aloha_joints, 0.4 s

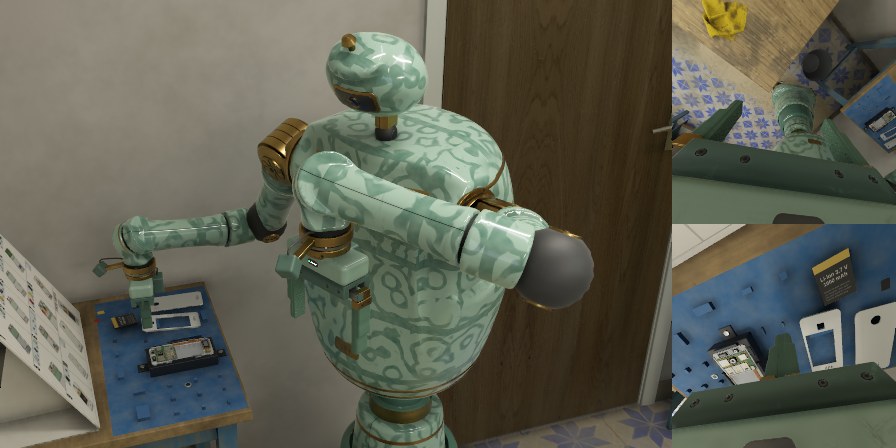R joints -18 34 32 108 85 -124 61, 251 -518 54, 0 1 -100, -54 -84 -1, 0. L joints 125 47 -91 119 -104 121 -148, 368 184 436, 0 0 -100, 0 -100 0, 110. Torso joints 357. Base. Camera 1017 880 1074, -62 -64 -45, -72 69 -1
[2.189, 0.816, -1.590, 2.068, -1.810, 2.113, -2.581, 1.00, -0.310, 0.585, 0.565, 1.879, 1.477, -2.167, 1.066, 0.00, 0.357, 0.000, 0.000, 0.000]

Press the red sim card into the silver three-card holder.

[2.190, 0.816, -1.590, 2.068, -1.810, 2.114, -2.582, 1.00, -0.105, 0.714, 0.589, 1.482, 1.415, -2.079, 0.909, 0.00, 0.356, 0.000, 0.000, 0.000]
